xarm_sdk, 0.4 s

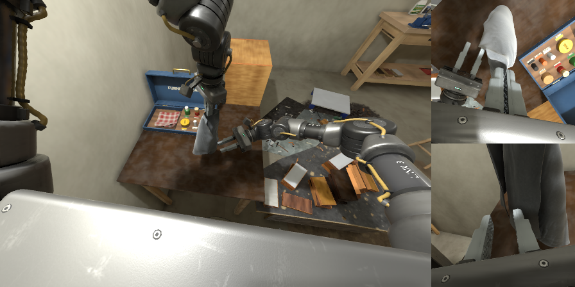R 469 31 174, -41 88 -24, 90 43 0, 28. L 489 87 362, 6 8 -99, 76 64 10, 2. Head 8 56. Camera 121 10 717, 55 8 -83, 14 -99 0
right.set_servo_cartesian([468.7, 31.3, 174.2, 180.0, -76.0, 115.2])
right.set_gripper_position(214)
left.set_servo_cartesian([488.9, 86.9, 361.8, 174.3, -1.4, 130.5])
left.set_gripper_position(18)
head.move(8.1, 56.1)

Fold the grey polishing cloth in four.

right.set_servo_cartesian([468.8, 31.3, 174.6, 179.9, -76.0, 115.3])
left.set_servo_cartesian([488.8, 87.1, 361.8, 174.3, -1.4, 130.5])
left.set_gripper_position(41)
